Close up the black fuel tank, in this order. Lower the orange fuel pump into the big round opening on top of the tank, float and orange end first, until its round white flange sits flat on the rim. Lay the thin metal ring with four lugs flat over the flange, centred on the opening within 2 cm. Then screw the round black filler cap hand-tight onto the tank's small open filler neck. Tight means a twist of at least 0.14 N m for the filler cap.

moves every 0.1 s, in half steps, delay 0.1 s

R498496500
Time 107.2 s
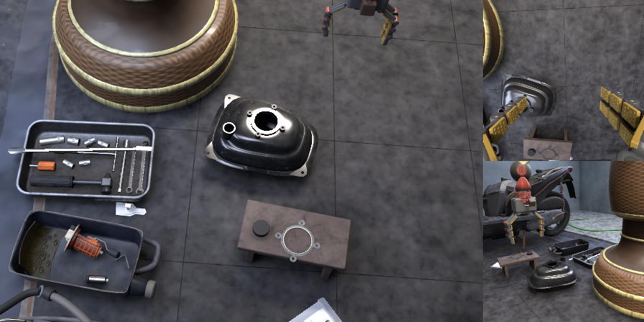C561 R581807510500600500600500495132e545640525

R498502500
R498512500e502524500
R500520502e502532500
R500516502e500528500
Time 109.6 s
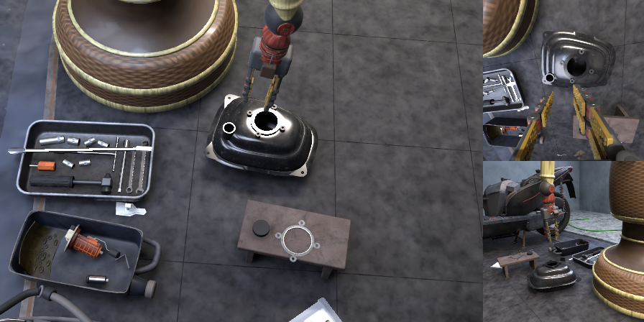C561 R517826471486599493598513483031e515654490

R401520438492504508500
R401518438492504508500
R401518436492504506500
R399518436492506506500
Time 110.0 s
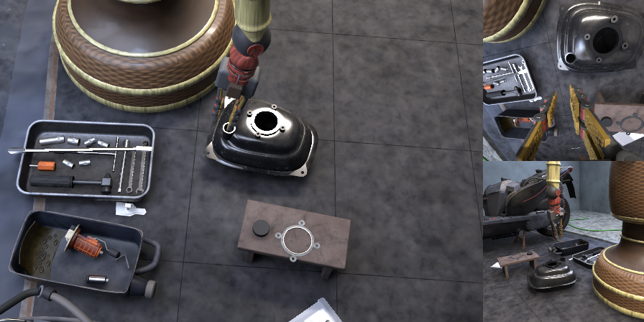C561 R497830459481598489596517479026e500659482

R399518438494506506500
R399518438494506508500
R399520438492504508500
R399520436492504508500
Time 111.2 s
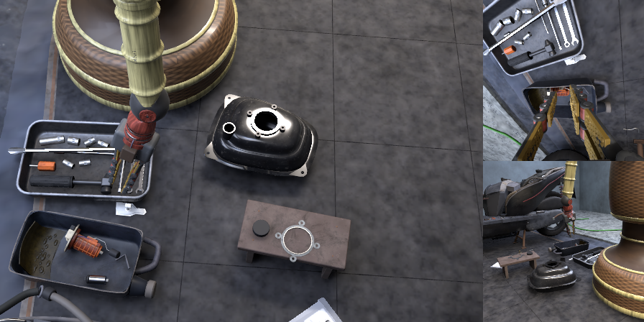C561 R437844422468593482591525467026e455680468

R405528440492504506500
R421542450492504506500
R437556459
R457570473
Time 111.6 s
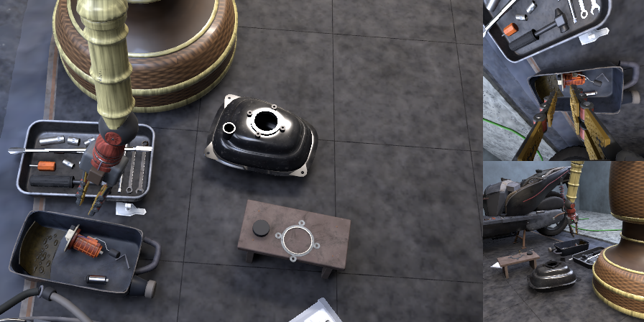C561 R420853413465591480589527464026e445693467

R470574479
R480568488
R484554490
R492530494
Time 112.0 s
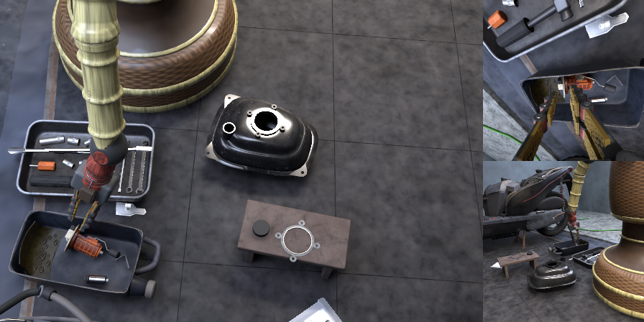C561 R415867410464591480589527463026e441709470

hold
R502496498
hold
hold
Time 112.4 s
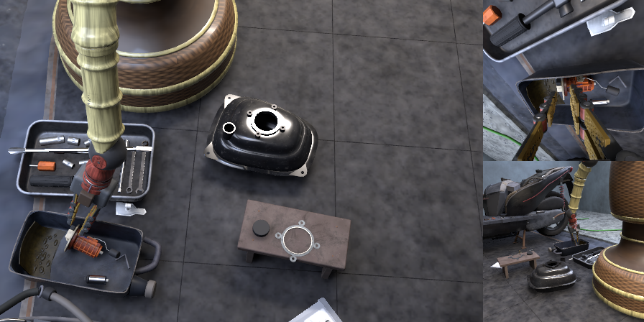C561 R415869409464591479589527464026e441712471

hold
hold
R500494502
hold
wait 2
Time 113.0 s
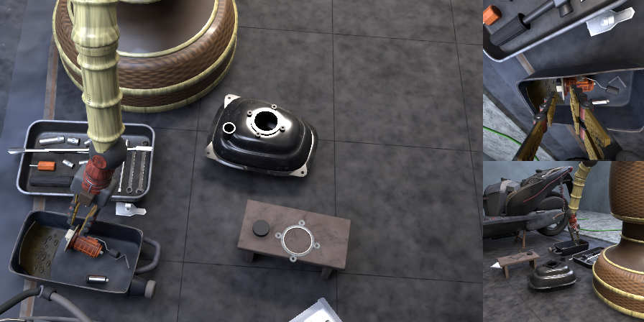C561 R415869409464591479589527464026e441711471

R492508500508502502488
R486518498514504502500
R486524498512502500500
R490518498506500498500
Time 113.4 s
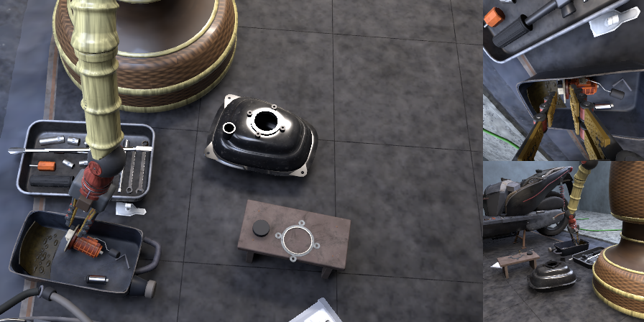C561 R413872409463592486588530464021e441717470

R492514498
R494512498
R496508502
hold
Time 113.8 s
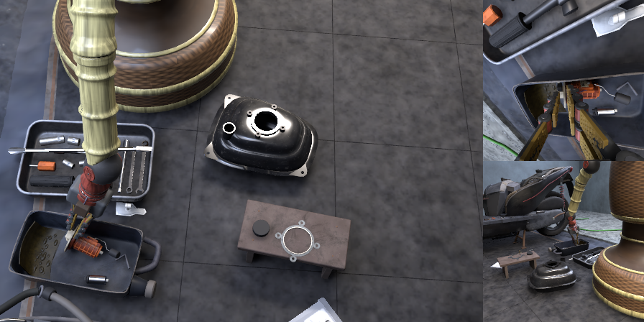C561 R412876409464592487589530465014e440722473

hold
R500494502500500500486
hold
hold
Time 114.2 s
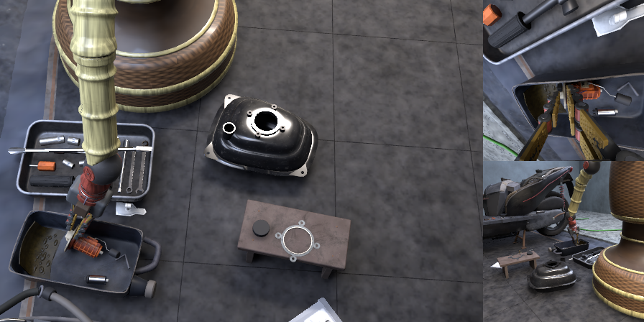C561 R412876408464592487589530465014e440722473

hold
hold
hold
hold
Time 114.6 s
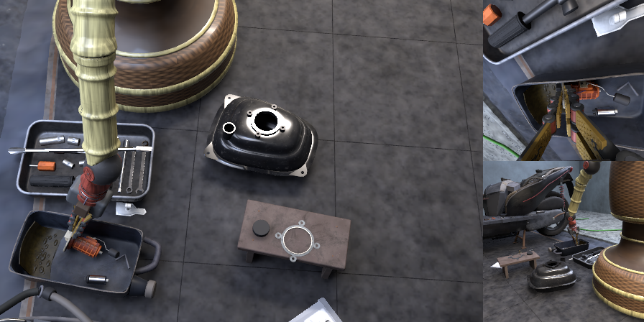C561 R412876408464592487589530465004e440722473

hold
hold
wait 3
R498494502
hold
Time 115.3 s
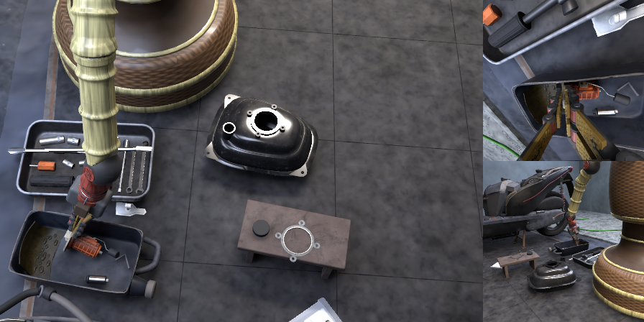C561 R412876408464592487589530465003e440722473

hold
hold
R500474500
R500452498
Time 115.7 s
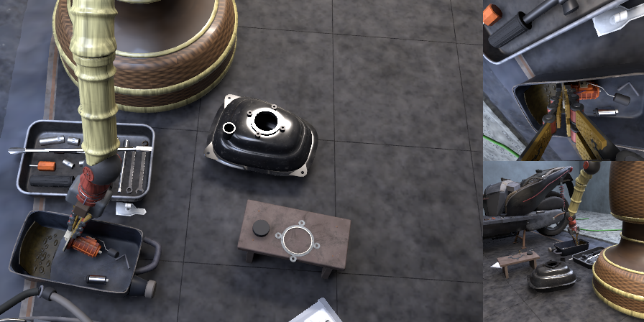C561 R411875409464592487589530465003e439721472

R504434498
R508428506
R516416514
R526404517500502500500
